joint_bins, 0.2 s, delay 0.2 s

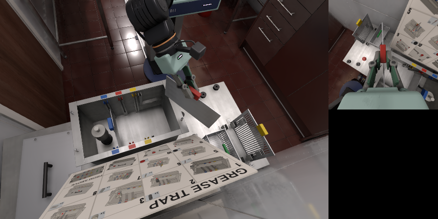R joints 31 105 102 99 38 -84 -58, 730 -245 362, 58 37 -73, 51 -86 -2, 13. Torso joints 589. Camera 931 -418 767, -38 19 -91, 32 95 6

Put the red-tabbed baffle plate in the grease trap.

139 127 129 129 122 136 139 0 128
